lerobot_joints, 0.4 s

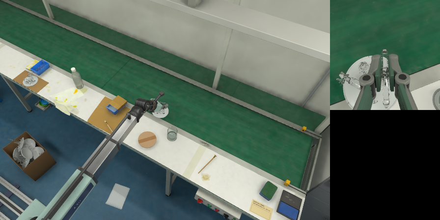R joints -1 92 180 158 -19 -47 -154, 1008 -34 158, 71 -23 -67, -30 -95 0, 9. Torso joints 541. Base. Camera 172 -536 1454, 50 30 -81, 53 -85 1
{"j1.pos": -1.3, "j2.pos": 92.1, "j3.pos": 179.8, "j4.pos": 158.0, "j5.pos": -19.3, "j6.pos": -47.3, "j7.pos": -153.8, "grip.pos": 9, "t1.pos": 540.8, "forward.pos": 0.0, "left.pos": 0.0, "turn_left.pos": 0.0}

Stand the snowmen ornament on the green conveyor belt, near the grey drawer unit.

{"j1.pos": 4.9, "j2.pos": 92.0, "j3.pos": 208.6, "j4.pos": 187.5, "j5.pos": -14.3, "j6.pos": -45.7, "j7.pos": -160.6, "grip.pos": 0, "t1.pos": 540.8, "forward.pos": 0.0, "left.pos": 0.3, "turn_left.pos": 0.0}
